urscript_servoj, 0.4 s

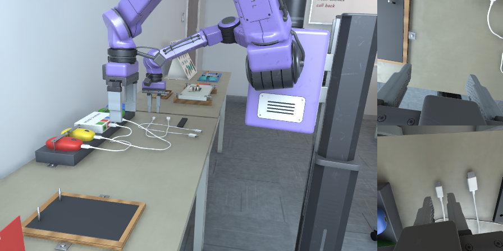R joints 108 40 50 81 -48 -78 127, 576 -279 47, 0 0 -100, -96 -29 0, 25. L joints 169 30 8 123 -21 -65 53, 414 274 192, 0 0 -100, 15 -99 0, 92. Torso joints 664. Base. Camera 22 977 413, 29 -91 -30, -95 -31 4
servoj([1.8889, 0.7041, 0.8701, 1.4161, -0.8463, -1.3536, 2.2123]) # right
rq_move(188) # right
servoj([2.9466, 0.5247, 0.1358, 2.1470, -0.3647, -1.1342, 0.9294]) # left
rq_move(5) # left
set_torso([0.664])
set_base([0.000, 0.000, 0.0000])

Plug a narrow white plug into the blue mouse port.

servoj([1.8190, 0.6868, 0.8688, 1.3910, -0.8957, -1.2818, 2.1933]) # right
